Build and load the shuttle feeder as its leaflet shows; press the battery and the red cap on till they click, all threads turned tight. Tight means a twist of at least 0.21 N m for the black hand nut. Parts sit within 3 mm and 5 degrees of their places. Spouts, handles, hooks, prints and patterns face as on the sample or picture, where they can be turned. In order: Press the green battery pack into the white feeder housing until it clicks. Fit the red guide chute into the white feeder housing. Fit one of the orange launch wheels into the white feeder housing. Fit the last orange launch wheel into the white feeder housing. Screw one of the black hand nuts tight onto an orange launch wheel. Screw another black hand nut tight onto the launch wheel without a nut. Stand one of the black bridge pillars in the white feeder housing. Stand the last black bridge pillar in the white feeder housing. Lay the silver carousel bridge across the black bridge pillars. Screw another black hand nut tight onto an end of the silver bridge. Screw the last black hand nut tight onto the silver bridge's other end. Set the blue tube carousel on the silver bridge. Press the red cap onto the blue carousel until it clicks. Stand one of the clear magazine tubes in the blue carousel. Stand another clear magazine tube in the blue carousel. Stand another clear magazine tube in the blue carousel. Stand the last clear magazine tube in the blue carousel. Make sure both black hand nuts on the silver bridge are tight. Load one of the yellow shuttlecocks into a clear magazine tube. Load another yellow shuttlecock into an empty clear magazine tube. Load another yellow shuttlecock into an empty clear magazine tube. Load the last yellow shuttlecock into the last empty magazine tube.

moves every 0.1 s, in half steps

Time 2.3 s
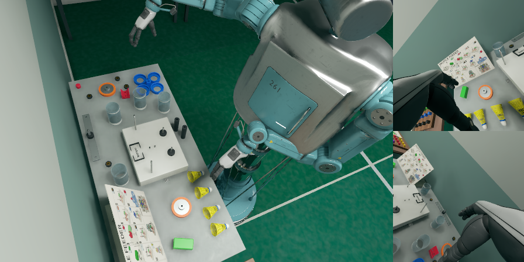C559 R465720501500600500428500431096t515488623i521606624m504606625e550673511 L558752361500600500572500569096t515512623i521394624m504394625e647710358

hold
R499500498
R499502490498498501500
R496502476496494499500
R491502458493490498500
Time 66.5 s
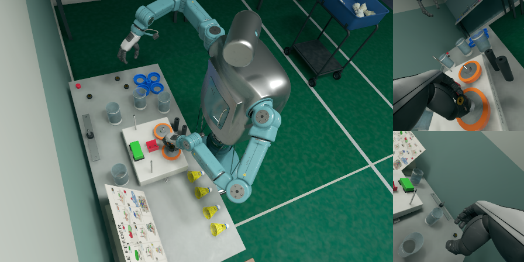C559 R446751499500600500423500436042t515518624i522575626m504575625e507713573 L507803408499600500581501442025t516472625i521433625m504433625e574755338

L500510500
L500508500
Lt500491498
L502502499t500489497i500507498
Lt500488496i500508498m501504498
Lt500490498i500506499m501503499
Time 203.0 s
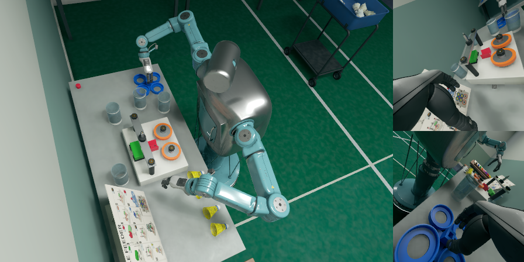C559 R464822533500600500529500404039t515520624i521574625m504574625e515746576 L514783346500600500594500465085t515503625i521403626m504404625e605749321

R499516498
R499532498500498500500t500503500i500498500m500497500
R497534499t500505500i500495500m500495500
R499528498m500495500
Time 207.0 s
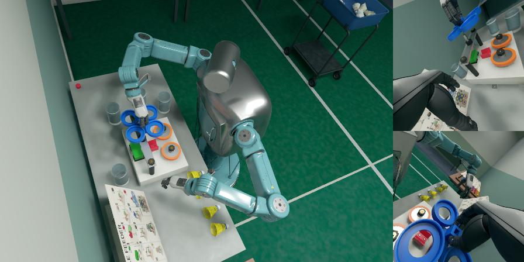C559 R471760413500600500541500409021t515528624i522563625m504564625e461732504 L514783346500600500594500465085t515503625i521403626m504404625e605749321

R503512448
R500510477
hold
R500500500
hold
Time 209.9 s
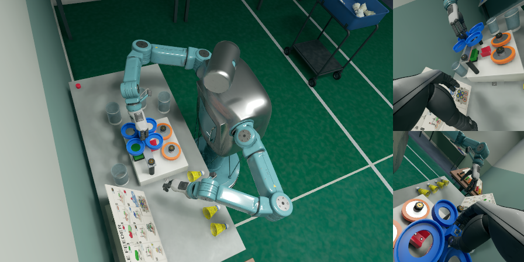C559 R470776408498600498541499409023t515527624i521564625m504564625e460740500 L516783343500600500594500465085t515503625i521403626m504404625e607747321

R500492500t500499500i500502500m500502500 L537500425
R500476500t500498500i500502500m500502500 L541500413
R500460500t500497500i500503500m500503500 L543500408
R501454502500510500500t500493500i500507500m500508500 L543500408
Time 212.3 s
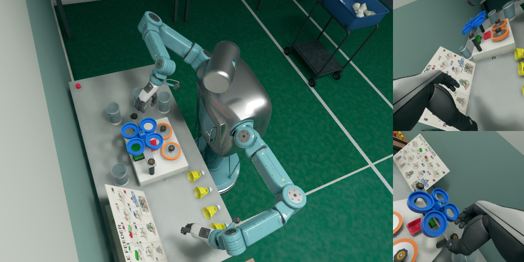C559 R474763436500600500424499435039t515520624i522574625m504574625e469716522 L537783300500600500594500466085t515503625i521403626m504404625e618739326

hold
hold
hold
B500496500
B500486500
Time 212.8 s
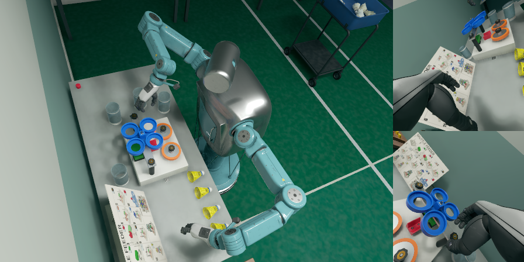C559 R474762437500600500423500436039t515520624i522574625m504574625e469716523 L536783300500600501594500466085t515503625i521403626m504404625e618739327

B500473499
R498502505 B499460498
B499449498
B500443499
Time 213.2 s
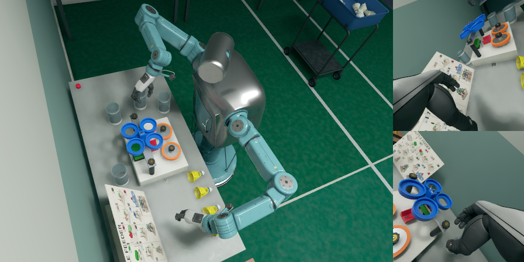C559 R467763452500600500423500436039t515520624i522574625m504574625e462716538 L529783316500600501594500466085t515503625i521403626m504404625e611739342

B500442499
B499444498
B499450498
B500460499
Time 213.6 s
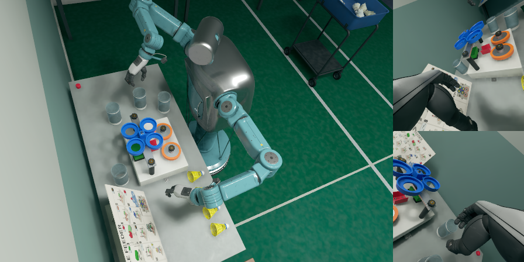C559 R457763476500600500423500437039t515520624i522574625m504574625e452716562 L518782340500600500594500465085t515503625i521403626m504404625e600739364

B500472500
B500486500
hold
hold
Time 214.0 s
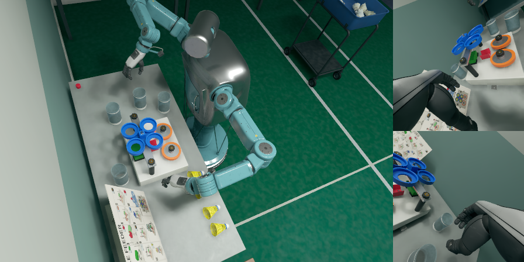C559 R453763484500600500423500437039t515520624i522574625m504574625e449716569 L515782347500600500594500465085t515503625i521403626m504404625e597739372

hold
hold
hold
hold
R498502501
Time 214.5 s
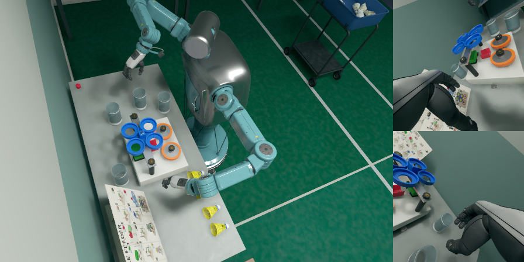C559 R454763483500600500423500437039t515520624i522574625m504574625e449716569 L515783346500600500594500465085t515503625i521403626m504404625e597739371

R483512506500502500500
R464524513500506500500
R442538521500510500500
R425548527500512500500
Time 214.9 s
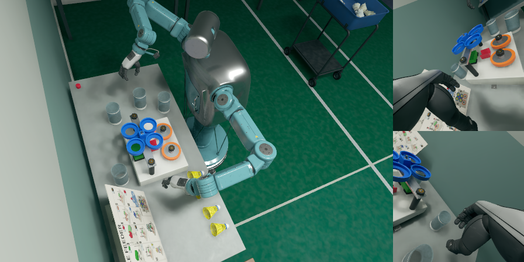C559 R446767486500600500420500440039t515520624i522574625m504574625e448721572 L515783346500600500594500465085t515503625i521403626m504404625e597739371

R413554531500514500500
R411556530500514500500
R409556531500514500500e501536525
R408556533501514502500e501532521
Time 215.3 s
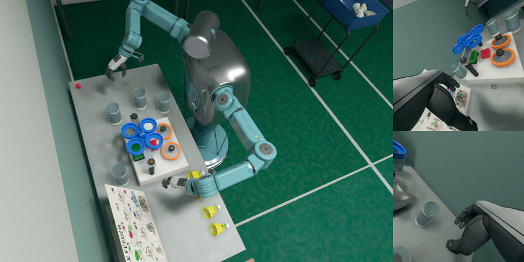C559 R427780492501600500414501448039t515520624i522574625m504574625e448730579 L515783346500600500594500465085t515503625i521403626m504404625e597739371

R408554533501514502500e499532515
R410556532501514502500e498526507
R410554532498514501500
R410554532498514501500
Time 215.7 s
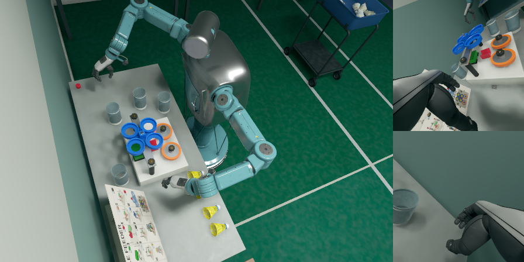C559 R407791499500600500409500458039t515520624i522574625m504574625e448736581 L515782346500600500594500465085t515503625i521403626m504404625e597739371

R410558532501514502500
R409558531501514502500
R409556531499516503500
R411556530498516501500
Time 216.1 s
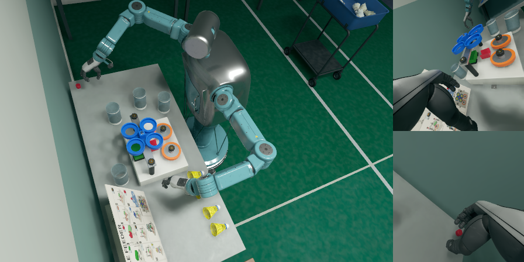C559 R387804506500600500405500468039t515520624i522574625m504574625e446742577 L515783346500600500594500465085t515503625i521403626m504404625e597739371

R410558528500514500500
R412558527501514502500e483528453
R416560526499514503500e485532446
R421560524499512503500e487540441
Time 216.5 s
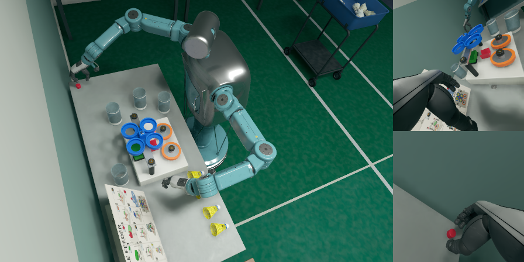C559 R368817513501600500402501478039t515520624i522574625m504574625e442749568 L515783346500600500594500465085t515503625i521403626m504404625e597739371

R444552516499510503500
R467542510500508500500
R485522501
R495506498
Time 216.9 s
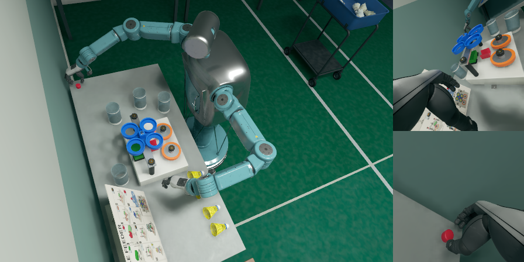C559 R360826516501600500401501483039t515520624i522574625m504574625e441756559 L515783346500600500594500465085t515503625i521403626m504404625e597739371

hold
hold
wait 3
R499500498
hold
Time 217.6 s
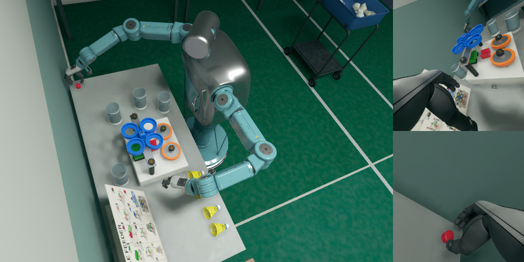C559 R360826515500600500401500483039t515520624i522574625m504574625e441756559 L515783346500600500594500465085t515503625i521403626m504404625e597739371

hold
hold
R502516499
R504532499501500502500t500503500i499497500m500497500
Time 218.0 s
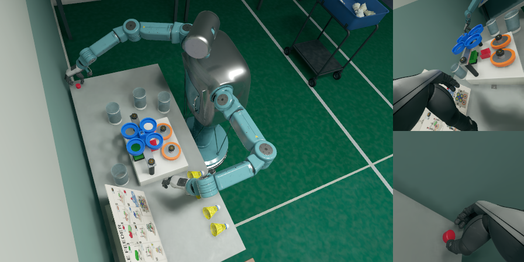C559 R360828515500600500401500483039t515520624i522574625m504574625e441757558 L515783346500600500594500465085t515503625i521403626m504404625e597739371

R502536499t500505500i499495500m500495500
R501530502i500495500m500495500
R501516502t500504500i500495500m500495500
R500506500t500503500i500495500m500495500
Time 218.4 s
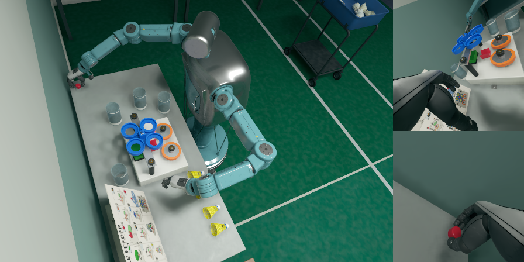C559 R360833515500600500401500483029t515524624i521568625m504569625e442760557 L515783346500600500594500465085t515503625i521403626m504404625e597739371

Rt500503500i500495500m500495500
Rt500503500i500495500m500495500
Rt500499500i500495500m500494500
Rt500503499i500498499m500499499
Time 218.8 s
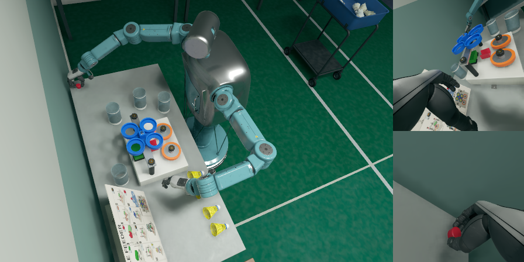C559 R360833515500600500401500483023t515524624i521563626m504563626e442760557 L515783346500600500594500465085t515503625i521403626m504404625e597739371

R500498500t501511497i500494498m500498498
R502484499t502520495i500491497m500497498
R506466494500496500500t502520495i499489497m500495498
R525454476500486500500i499489496m500493498
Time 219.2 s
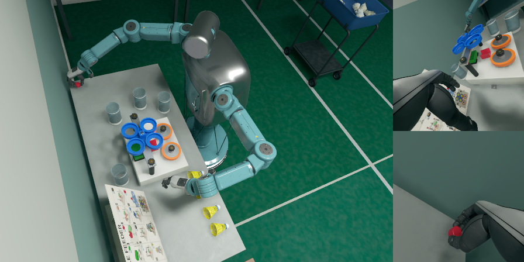C559 R361830515500600500402500482020t516528624i522563625m504564625e442758559 L515783346500600500594500465085t515503625i521403626m504404625e597739371

R546450456500478500500i499488496e501460532
R560448442499474498500t501517495e501458527
R566448436499472498500e501464521
R569452433500472500500e501470515
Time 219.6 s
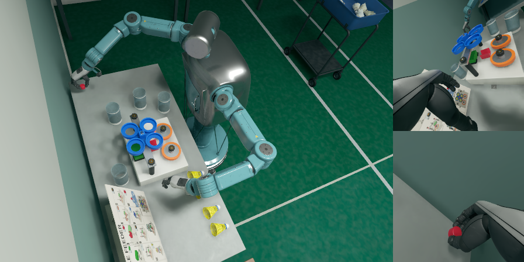C559 R373819503499600500406500465020t516528624i521562625m504563625e442750565 L515783346500600500594500465085t515503625i521403626m504404625e597739371

R569452433500472500500
R571452432499470498500
R571454430499470498500
R571456430499470498500
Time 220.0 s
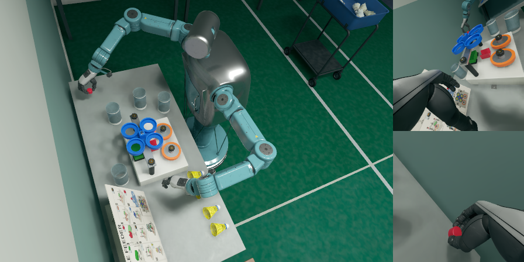C559 R390807487499600500418499443020t516528624i521562625m504563625e442745565 L515783346500600500594500465085t515503625i521403626m504404625e597739371

R571456430499470498500e497472480
R571456430500472500500
R571456430500472500500
R571458432499470498500
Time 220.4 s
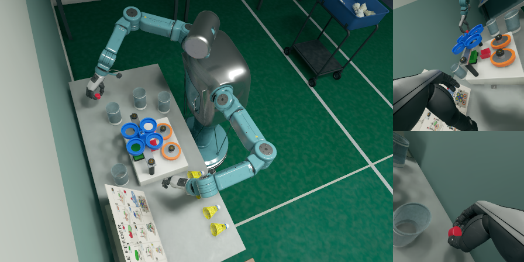C559 R405798471499600500432499427020t516528624i521562625m504563625e441740560 L515783346500600500594500465085t515503625i521403626m504404625e597739371

R571458430499470498500
R571458430499472498500e499474456
R572458429500472500500
R572458429500470500500
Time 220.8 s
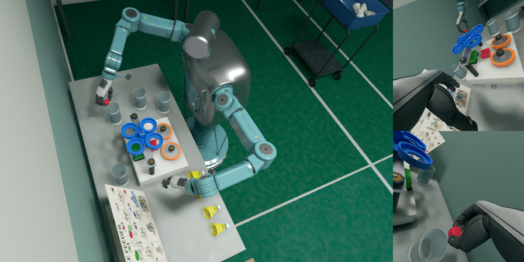C559 R421789456500600500450500413020t516528624i521562625m504563625e441735551 L515783346500600500594500465085t515503625i521403626m504404625e597739371

R571460430500470500500
R571460430499472498500
R572460429499472498500e510480439
R572460429500470500500e514480438
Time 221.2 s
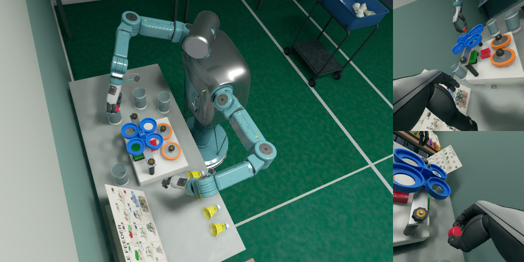C559 R435781443500600500467500406020t516528624i521562625m504563625e442731539 L515783346500600500594500465085t515503625i521403626m504404625e597739371

R572462429500470500500t500518494e517484434
R572464429500472500500
R572464429500472500500
R572464429497472499500
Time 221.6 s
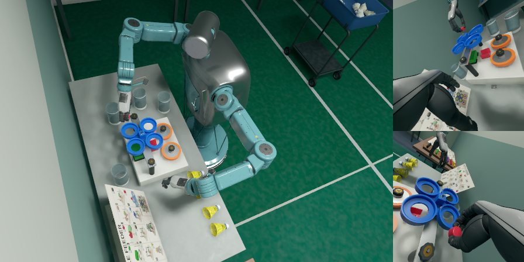C559 R452772426500600500491500400020t515528624i521562625m504563625e447729524 L515783346500600500594500465085t515503625i521403626m504404625e597739371

R572466429497472499500
R571470430500472500500e543494423
R567476433500472500500e547496424
R553488447498478501500e539502442
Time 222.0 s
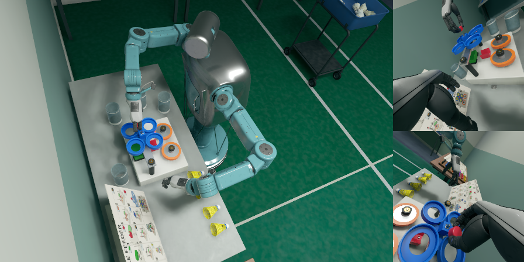C559 R468766411500600500512500401020t515528624i521562625m504563625e456728507 L515783346500600500594500465085t515503625i521403626m504404625e597739371

R537500466498486501500
R517502483
hold
R500500500500500500500
hold
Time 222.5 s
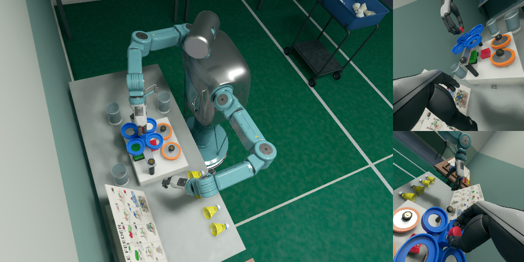C559 R471766408500600500517500401020t515528624i521562625m504563625e459729502 L515783346500600500594500465085t515503625i521403626m504404625e597739371

hold
R499504503
R497508503
R497510503
R499510503
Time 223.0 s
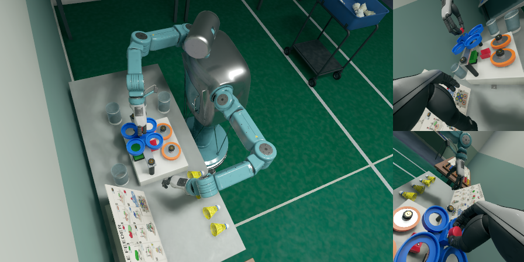C559 R471768408500600500516500401020t515528624i521562625m504563625e459730503 L515783346500600500594500465085t515503625i521403626m504404625e597739371

R500510500
R500510500
R502510499
R500508500
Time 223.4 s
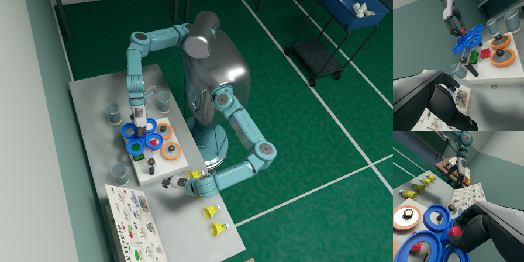C559 R471770408500600500516500401019t515528624i521562625m504563625e458731503 L515783346500600500594500465085t515503625i521403626m504404625e597739371

R500510500
R500510500
hold
hold
